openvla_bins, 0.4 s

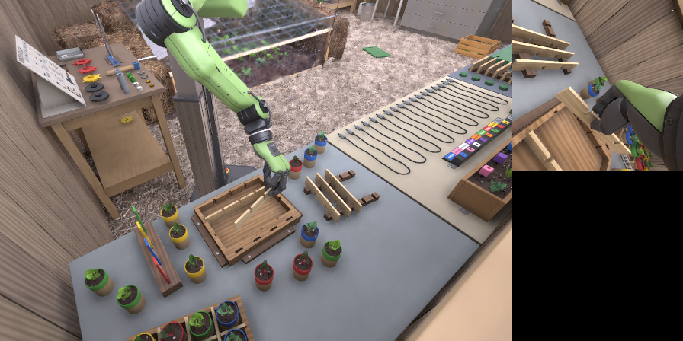R 42 54 734, -19 88 43, 76 41 -50, 1, tips 15 38 125, 24 54 126, 6 55 125, -10 42 56. Base. Camera 1485, -2 -72 -69

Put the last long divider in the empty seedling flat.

104 149 140 123 160 156 1 128 128 128 128 128 128 128 128 128 128 128 128 128 128 128
